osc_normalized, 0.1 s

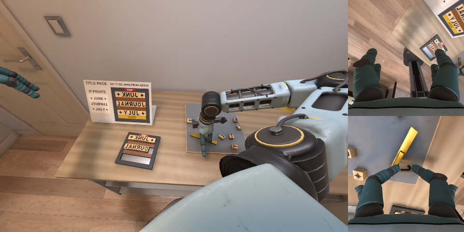R 291 -337 70, -1 0 -100, -89 45 0, 21, tips 19 -19 132, 19 19 131, -19 94 114, -19 -94 114. L 564 169 382, 0 0 -100, 0 -100 0, 112, tips 19 66 131, 19 -66 131, -19 -66 131, -19 66 131. Base. Head -36 50. Camera 115 -47 602, 52 -38 -77, -59 -81 0

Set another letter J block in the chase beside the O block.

[0.081, 0.127, -0.002, -0.002, 0.004, -0.048, 0.88, 0.000, 0.000, 0.000, 0.000, 0.000, 0.000, 0.000, 0.000, 0.000, 0.000, 0.000, 0.000, 0.000, 0.000, 0.000, 0.000, 0.000, 0.000, -1.00, 0.000, 0.000, 0.000, 0.000, 0.000, 0.000, 0.000, 0.000, 0.000, 0.000, 0.000, 0.000, 0.000, 0.000, 0.000, 0.000, 0.000]
